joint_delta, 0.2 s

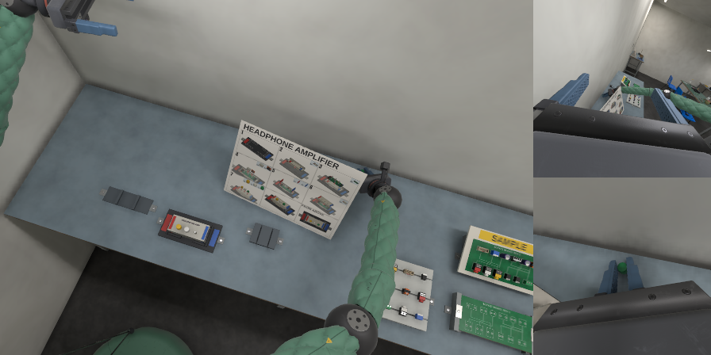R joints 64 49 -91 41 -31 31 -73, 1012 -672 19, 70 31 -64, 40 -92 0, 17. L joints 62 20 -24 90 -79 65 -25, 894 23 660, 15 -99 -7, -98 -16 14, 110. Torso joints 794. Camera 374 -404 1230, 39 5 -92, 26 -96 5

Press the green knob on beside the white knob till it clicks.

R500500500500500500500492
